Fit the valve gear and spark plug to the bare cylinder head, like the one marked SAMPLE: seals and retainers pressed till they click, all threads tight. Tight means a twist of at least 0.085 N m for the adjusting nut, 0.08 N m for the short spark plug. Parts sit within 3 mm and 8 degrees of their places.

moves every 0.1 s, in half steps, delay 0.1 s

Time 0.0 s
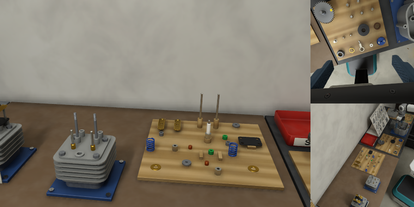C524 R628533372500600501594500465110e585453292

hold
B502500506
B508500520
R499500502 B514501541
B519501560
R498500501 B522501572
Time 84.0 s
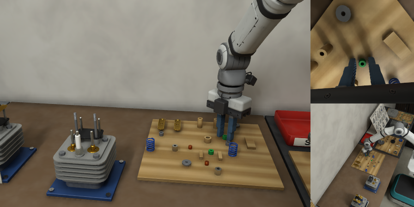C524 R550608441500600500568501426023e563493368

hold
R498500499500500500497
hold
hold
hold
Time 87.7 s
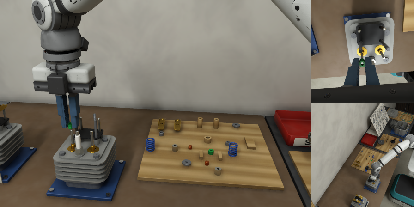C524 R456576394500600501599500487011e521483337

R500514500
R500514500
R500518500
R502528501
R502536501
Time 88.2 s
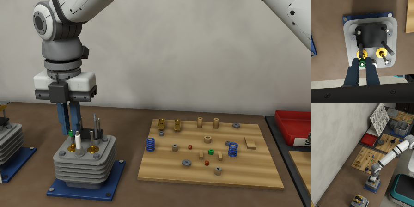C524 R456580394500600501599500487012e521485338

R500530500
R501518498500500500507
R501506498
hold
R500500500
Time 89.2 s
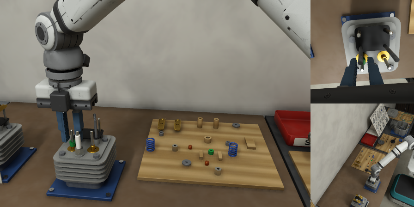C524 R456584394499600501599501487019e520486339

R500500500
R500500500500500500490
hold
hold
hold
R501502498
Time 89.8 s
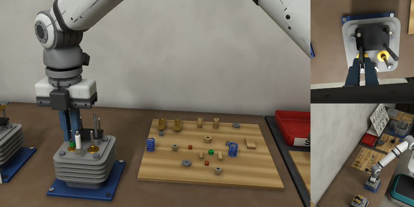C524 R456583394500600501599501487008e520486338

R501508498
R500514500
R500518500
R500520500
R500522500
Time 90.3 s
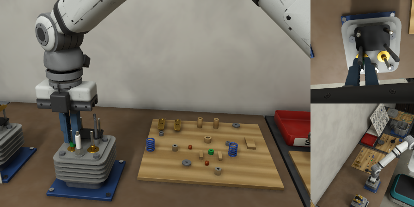C524 R456584394499600501599501487008e519487339

R500524500
R499516502
R499510502
R500504500
R500498500500500500511
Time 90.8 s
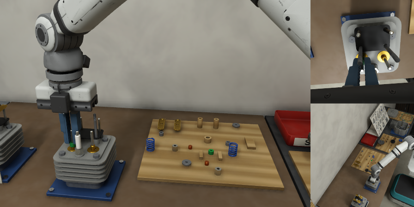C524 R456585394499600501599501487008e519487339

R500496500
hold
hold
R499500502
R500508500
R500514500
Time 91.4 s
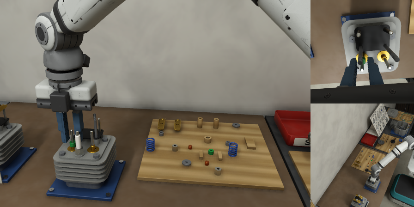C524 R456584394499600501599501487019e520486339

R500512500
hold
hold
R500498500500500500481
hold
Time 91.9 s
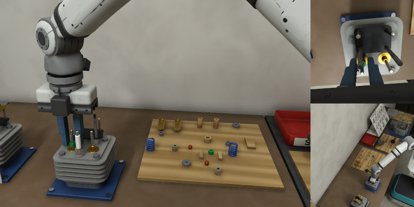C524 R456586394499600501599501487019e519487339

hold
hold
hold
R500498500
R500494500
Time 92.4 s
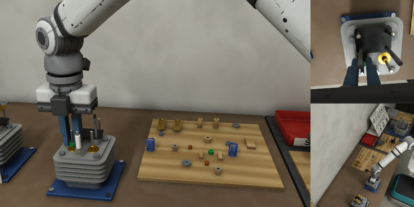C524 R456586394499600501599501487013e519487339

hold
hold
R500494500500500500510
R500494500500500500508
hold
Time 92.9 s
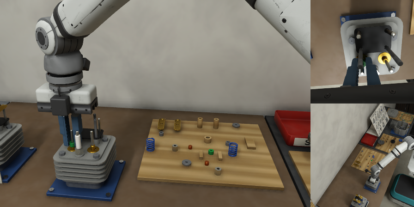C524 R456586394500600500599500487015e519487339

hold
R501492498
R501472498
R504446501
R512422503
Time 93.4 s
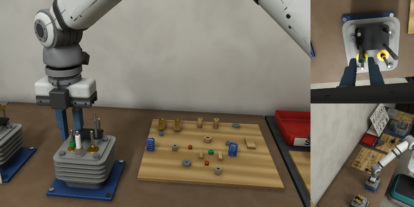C524 R456581394500600501599500487021e520486338

R532420511500498500500
R559436518500494500500
R586464528500490500500
R606492535498488499500
R616516540498484499500
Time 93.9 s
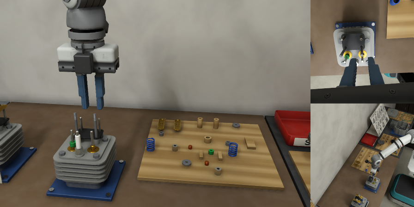C524 R471566399499600501600501493021e530477336

R616530540500482500500
R614540537501482498500
R612546537501480498500
R608554536500480500500
R606558535500482500500
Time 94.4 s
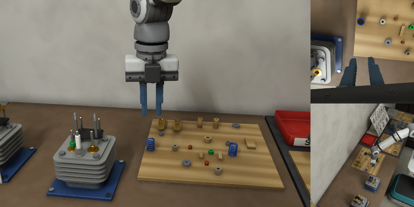C524 R501576410499600500600501510021e543472340

R605560535501484498500
R603564534501486498500
R597568533501490498500
R590568529
R570560523
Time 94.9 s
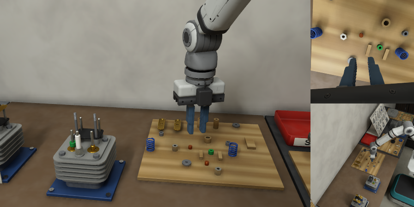C524 R528593419500600500598500522021e553476350

R544546514502500501500
R521528506
R508512502
R502502501
hold
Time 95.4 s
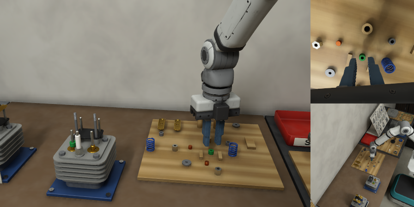C524 R537602422500600501598500522021e557480356

hold
R498506499500490500500
R500516500500480500500
R500522500500478500500
R500522500500478500500
R501520498
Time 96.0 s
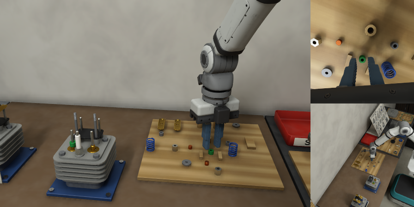C524 R537605422500600501594500533021e556482357

R500516500500496500500
R500510500
R500510500500500500492
hold
hold
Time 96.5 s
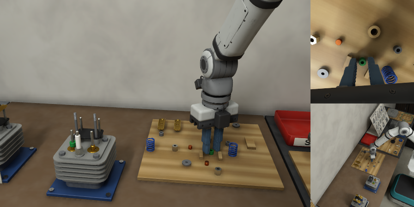C524 R537607421500600501592500538021e556483359

hold
hold
hold
R496510499499500502497
R496510499499500502496
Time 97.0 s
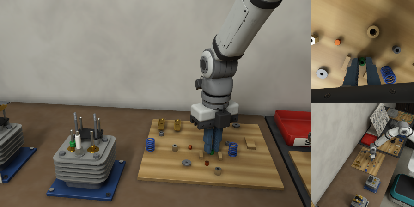C524 R537607422500600501592499538013e556483359

hold
hold
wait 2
R499500502500500500500
hold
R500500500500500500503
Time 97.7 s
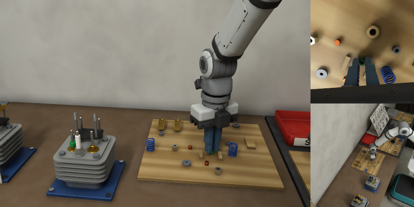C524 R537607422501600501592498539010e556483359

hold
hold
hold
hold
R498500499499500502507
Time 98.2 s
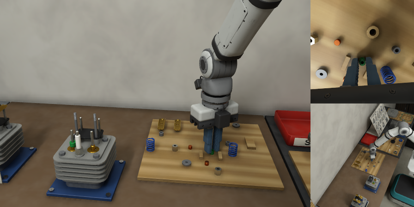C524 R537607422501600501592499539013e556483359

hold
hold
hold
R500496500500494500500
R500488500499482502500
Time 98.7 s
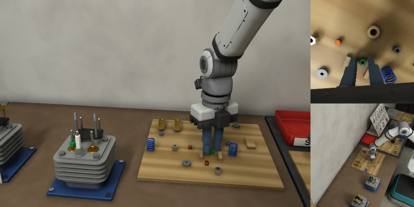C524 R537607422500600501592499539020e556483359

R500482500499462502500
R502482501499442502500
R500484500500434500500
R500486500500436500500
R500490500500452500500
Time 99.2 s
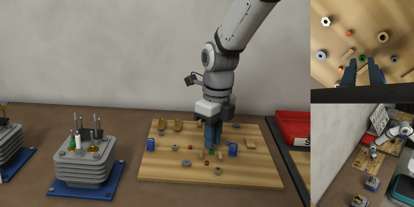C524 R537603422499600501566500575020e557481357

R502494501500476500500
hold
hold
hold
R501514498
R499528498
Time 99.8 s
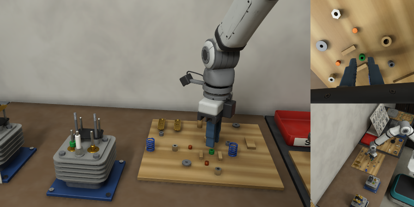C524 R537602422499600500553500585020e557480356

R498532499501502498500
R500526500
R501514498502500501500
hold
R500500500
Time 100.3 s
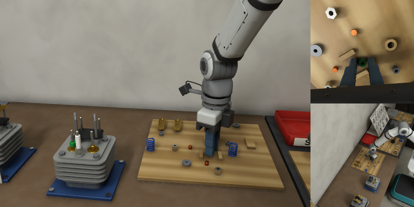C524 R537609422500600501554499584020e556483359

R500500500500500500492
hold
hold
hold
hold
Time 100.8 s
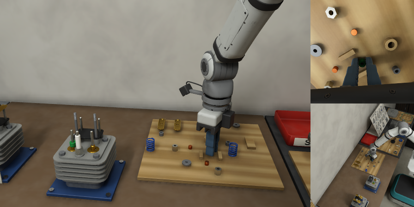C524 R537609421500600501554499584013e556483359

hold
R498482499
R490460497500502500500
R472434488500510500500
R449418480500520500500
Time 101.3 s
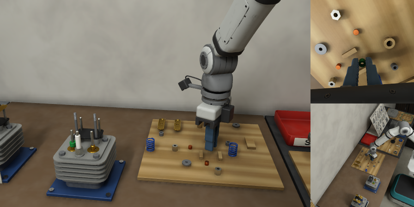C524 R536603421500600501555499584013e556481357

R429414472500534500500
R416420465500546500500
R409428461498556499500
R403434461498564501500
R399440460499566502500
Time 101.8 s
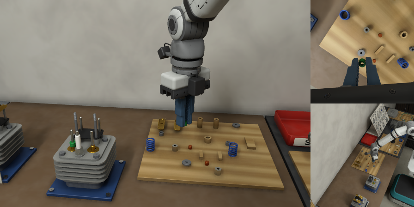C524 R515582412500600501583499556013e551472344

R398446458500566500500
R396452457500564500500
R391460458499560502500
R390470455499552502500
R392484454499542502500
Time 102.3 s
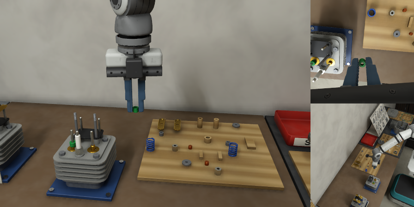C524 R487569401500600501600500501013e541471336

R405506462499524502500
R423526471
R455538482
R480536490
R494520498
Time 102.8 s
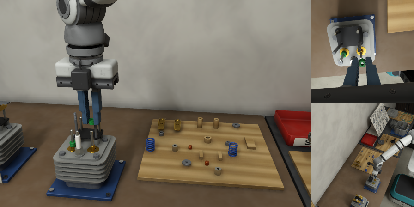C524 R467574393500600501599501486013e529476334

hold
hold
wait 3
R501508498
R501516498
R501516498
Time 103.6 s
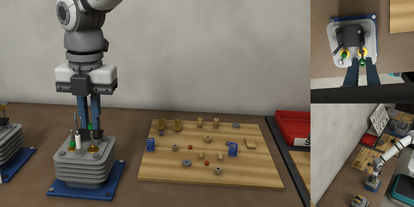C524 R467576393499600501599501487013e528477335

R502514501
R502514501
R500518500
R500530500
R500536500
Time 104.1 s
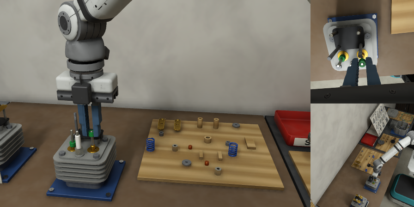C524 R467580393499600501599501487013e527478336

R500530500
R500516500501500498506
R502506499
hold
R500500500
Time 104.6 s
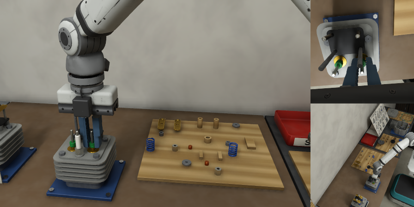C524 R467586393500600501599500487016e525481337

R500498500
R500490500
R500480500500500500490
R500484500
hold
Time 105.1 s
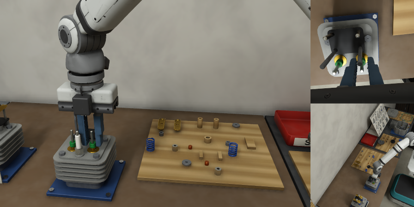C524 R467584393500600501599500487019e526480337

hold
hold
R500506500
R500514500
R500518500
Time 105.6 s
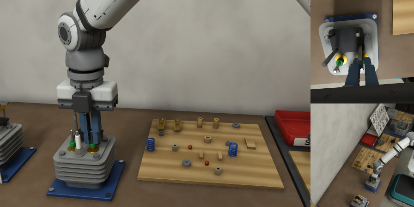C524 R467584393500600501599500487009e526480337

R500522500
R500524500
R500524500
R500518500
R500510500
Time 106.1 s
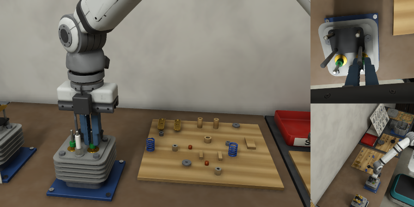C524 R467585393499600501599501487009e526480337

R500504500
R500498500498500499511
hold
hold
hold
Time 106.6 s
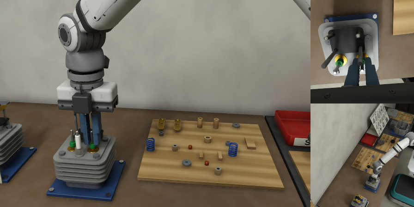C524 R467584393500600500599500487015e526480337

R500500500
R500508500
R500514500502500501481
R500512500
hold
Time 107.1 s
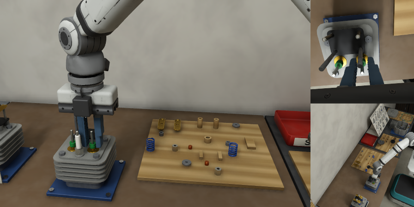C524 R467586393500600501599500487020e525481337

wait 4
R500496500
R500494500
hold
hold
R500494500500500500510
R500494500500500500508
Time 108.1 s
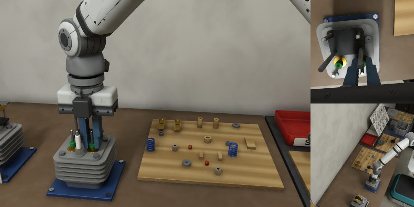C524 R467587393500600501599500487013e525481337

hold
hold
R500492500
R500474500
R502446501
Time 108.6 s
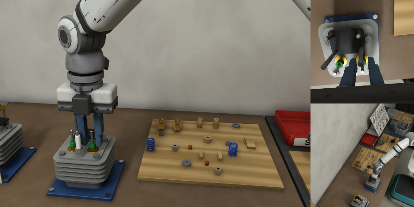C524 R467584393500600501599500487021e525481337

R505418504
R513414512
R524432525
R538468542498500499510
R554504560
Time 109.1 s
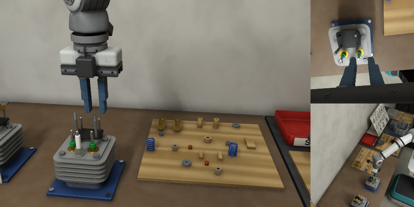C524 R471566397500600501599501487021e531475334

R564538569500500500500
R566560570
R563576567
R559584564
R555586558
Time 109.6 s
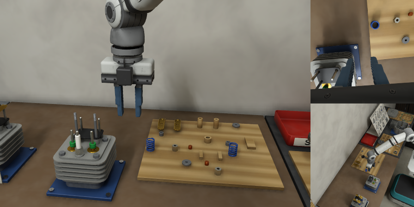C524 R487580415500600500599500487031e536480345

R550582553
R539570540
R524552525
R511530511
hold
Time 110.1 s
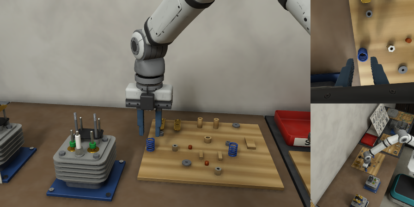C524 R497598426500600501599500487031e537490357

hold
hold
hold
R500514500
R500528500
R500534500
